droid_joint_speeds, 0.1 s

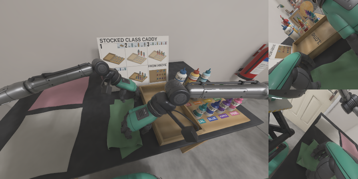R joints 109 62 -104 139 101 -47 -26, 312 -55 34, 0 1 -100, -9 100 1, 39, tips 15 19 124, 21 73 126, 4 74 125, -13 74 121, -28 77 109. L joints 92 32 -83 99 95 -58 -23, 482 -46 37, 0 -1 -100, -7 100 -1, 44, tips 15 -17 124, 21 -76 126, 4 -76 125, -13 -77 122, -27 -79 109. Torso joints 173. Base. Head -9 31. Camera 182 -14 400, 71 -13 -69, -15 -99 3

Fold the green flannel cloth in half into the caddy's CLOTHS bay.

[0.25, -0.51, -0.09, -0.09, -0.07, 0.17, 0.49, 0.60, 0.000, 0.000, 0.000, 0.000, 0.000, 0.000, 0.000, 0.000, 0.000, 0.000, 0.000, 0.000, 0.000, 0.000, 0.000, -0.01, 0.02, 0.12, -0.21, 0.32, -0.23, -0.53, 0.54, 0.000, 0.000, 0.000, 0.000, 0.000, 0.000, 0.000, 0.000, 0.000, 0.000, 0.000, 0.000, 0.000, 0.000, 0.000, 0.012, 0.000, 0.000, 0.00, 0.00, 0.00]
